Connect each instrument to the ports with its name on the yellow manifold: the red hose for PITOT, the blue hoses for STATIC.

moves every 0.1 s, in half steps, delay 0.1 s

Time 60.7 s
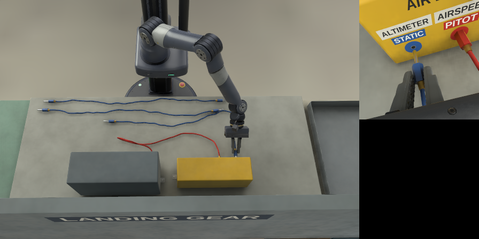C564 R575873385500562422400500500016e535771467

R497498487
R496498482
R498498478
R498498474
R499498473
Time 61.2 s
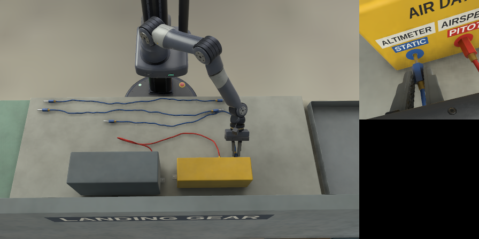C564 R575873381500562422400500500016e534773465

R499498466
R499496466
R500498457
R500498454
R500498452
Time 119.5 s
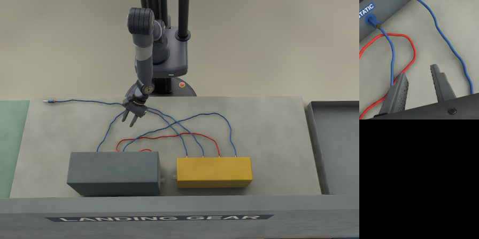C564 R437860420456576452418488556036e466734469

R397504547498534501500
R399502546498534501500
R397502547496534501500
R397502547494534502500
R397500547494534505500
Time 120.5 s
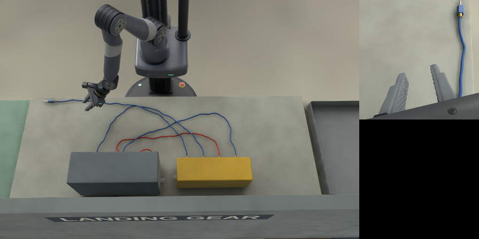C564 R384862444433572479464493593036e435739474

R402508546493526508500
R403512545493524508500
R414514539495522506500
R425516533496518505500
R442516527498514504500
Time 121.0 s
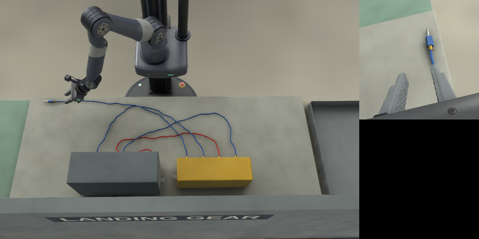C564 R357865456426566493489499599036e420747479

R462514519500508503500
R479508512500504503500
R492504503498502501500
hold
hold
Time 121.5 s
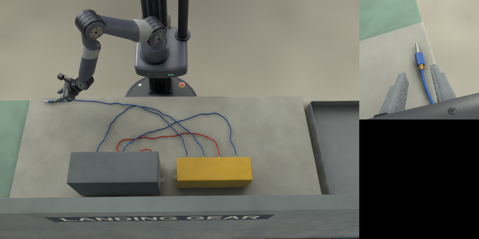C564 R345868462423564499499500600036e414752480

R501498502
R493502501
R480510500
R467522500
R457532500
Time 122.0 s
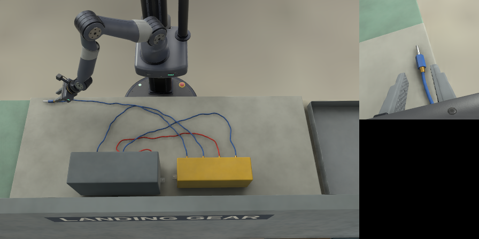C564 R343869462423564499499500600036e413753480

R457536500
R466534501
R477530500
R487522500
R496514501
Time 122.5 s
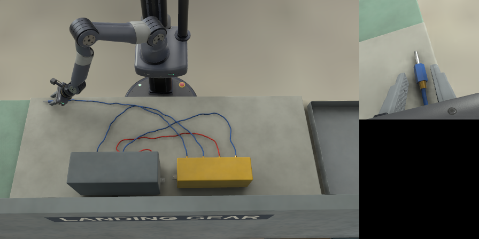C564 R332879462423564499499500600036e405763479

hold
hold
hold
R501498502500500500464
hold
hold
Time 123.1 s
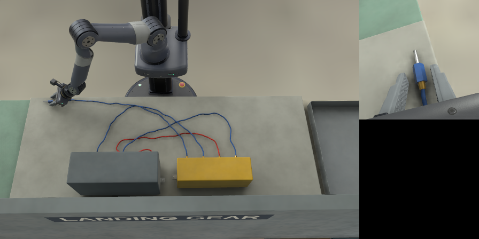C564 R332880462423564499498500600032e404765479

hold
hold
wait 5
R503500500
R504500499
hold
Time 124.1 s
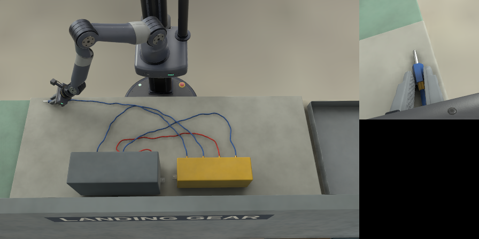C564 R332880462423564499499500600016e404765479

hold
hold
R508480497500498500500
R517460492498496501500
R538446481500492503500
R561442471503486500500
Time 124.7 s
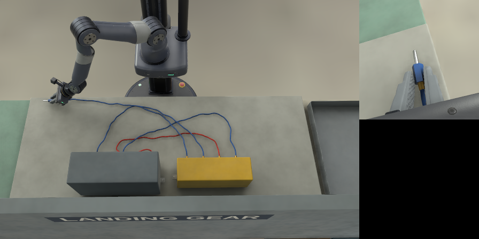C564 R333876461423564497497501600016e406761480

R581448460507478499500
R591462454509474498500
R596476451510470500500
R596486451512466499500
R596492451512464499500
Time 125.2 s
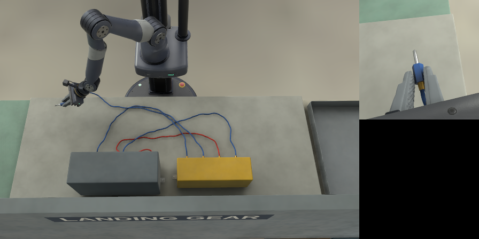C564 R358865448425564484473493596016e421748477

R596494451512464499500
R593498453513464500500
R593500453511464501500
R593500453508464501500
R593498453508464501500
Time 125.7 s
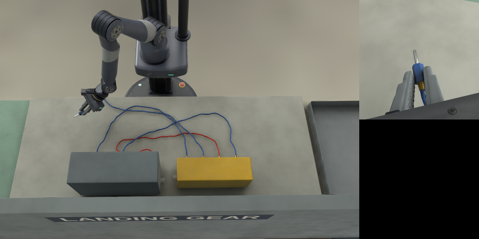C564 R383864435433567468443482580016e433743471

R593498453507462502500
R588498454507462502500
R590498456505464504500
R590498456504464505500
R591498454504462505500
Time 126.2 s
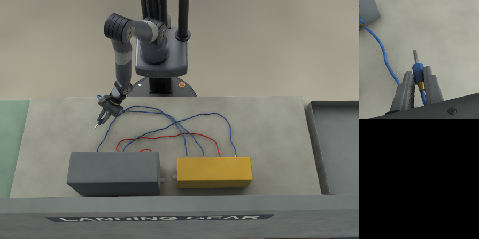C564 R406864423444568452422476558016e446741466

R590498453504462505500
R593498453501462504500
R593498453499464506500
R593498450499464506500
R595502446496464505500
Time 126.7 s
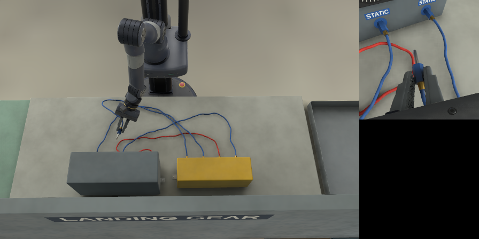C564 R434863409461566436408469524016e458741461

R593508440495464504500
R588514437495468504500
R565520437495478504500
R543524441494486502500
R523524452
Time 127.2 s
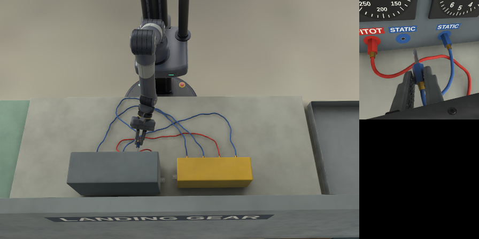C564 R456867392477562425406466500016e469747454

R508518468497498500500
R500508487
R498502497
hold
hold
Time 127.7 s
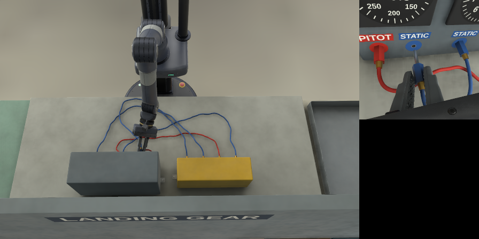C564 R458871386479561424406466498016e471753449

hold
hold
R498498504
hold
hold
R498498501
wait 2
R499502498499500498500
R499506496497500500500
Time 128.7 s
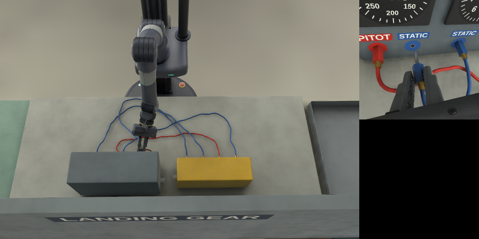C564 R458871386479561424406466498016e470753449

R499508493
R501506492
R499502493
R499500493
R500500490
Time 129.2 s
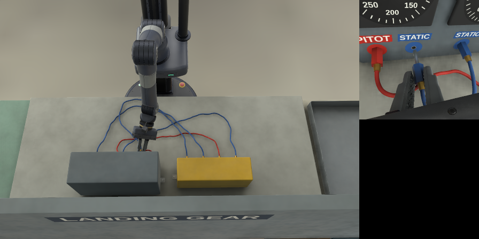C564 R457872383479560423406466499016e470755448

R500498487
R499498483
R500498477
R500498474
R499498473
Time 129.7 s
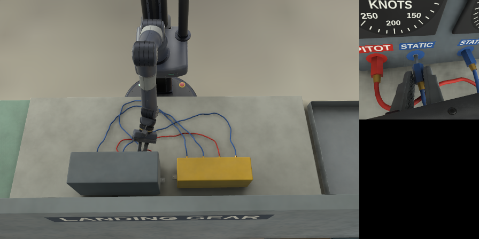C564 R458872379479560423406466499016e470756447

R500498464
R499498466
R501496459
R500494452
R501494449
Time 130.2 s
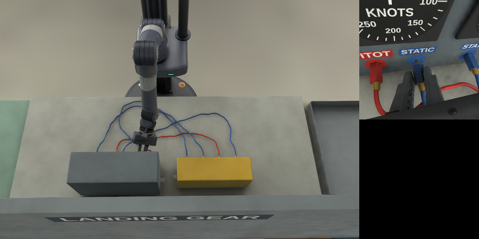C564 R458873377478563425406466499017e471756447

R501494449
R500494452
R501494456
R501494459
R501494462490496500500
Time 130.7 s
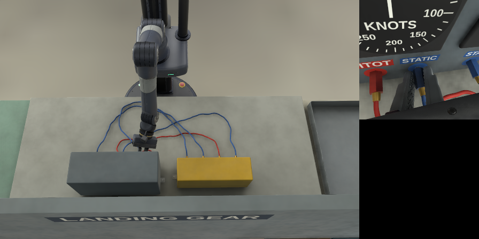C564 R458873373478563426406466499017e471757446

hold
hold
R501494462
R501494459
hold
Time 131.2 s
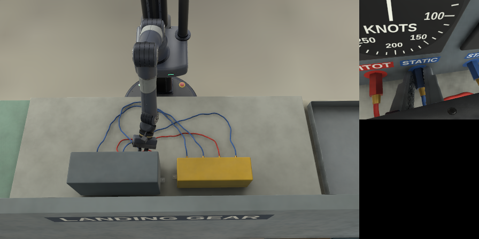C564 R458873373478563426406466499016e471757446

hold
R501494469
R500494474
R501494482
R500494490
R500494497
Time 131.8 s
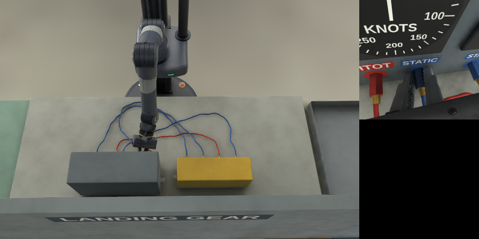C564 R458873373479563425406466499016e471757446

R500494503
R501494504
hold
hold
R501496504497500500520
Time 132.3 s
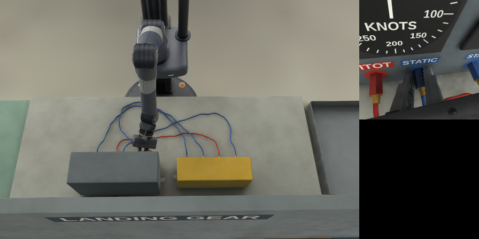C564 R458873373479561423406466499016e471757446

hold
hold
R500498503
hold
hold
R498492507
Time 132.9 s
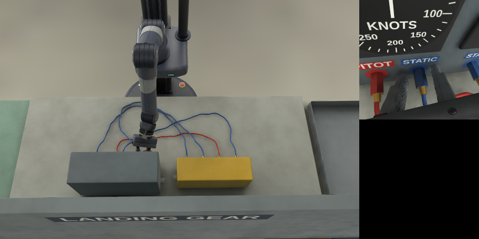C564 R458872373479560423406466499036e471757446

R498480517
R498462530
R499446544
R500436558503500500500
R499432567
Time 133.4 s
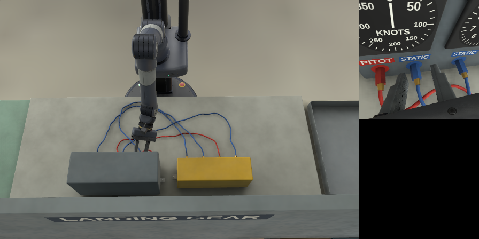C564 R458863380479560423406466499036e470750451

R498434572502500499540
R497438574500500500540
R497446568500500500540
R498456560
R497468545
